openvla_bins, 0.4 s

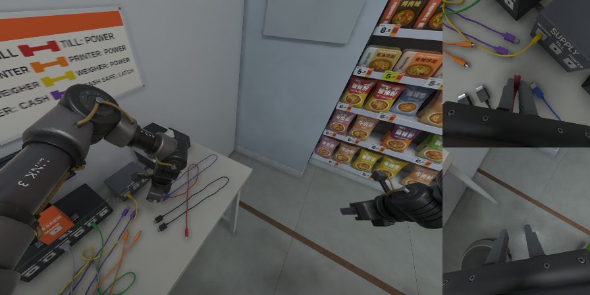R 427 209 567, -7 39 92, 99 -11 13, 30. L -283 202 696, -49 64 59, 0 -67 74, 11. Base. Head 0 42. Camera 684, 0 -74 -67

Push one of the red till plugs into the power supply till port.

128 128 128 128 128 128 69 103 122 146 128 170 166 0 128 128 128 128 128
